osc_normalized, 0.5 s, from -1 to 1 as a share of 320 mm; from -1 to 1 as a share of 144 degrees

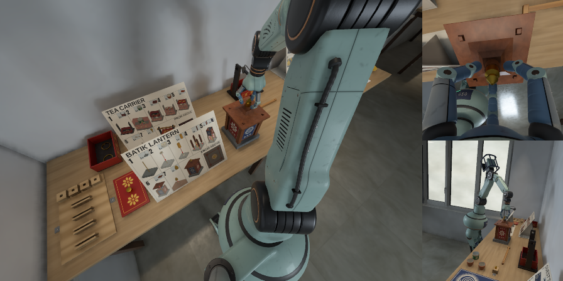R 383 -262 1066, -1 1 -100, -62 -78 0, 46, tips 0 -31 146, 27 15 147, -26 16 147. Base. Head -32 57. Camera 28 173 1550, 46 -29 -84, -53 -85 0

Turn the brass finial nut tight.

[-0.035, 0.023, 0.231, -0.004, -0.006, 0.000, 0.02, 0.000, -0.037, 0.000, 0.031, 0.017, 0.001, -0.034, 0.019, 0.000, 0.000, 0.000, 0.000, 0.000, 0.000]
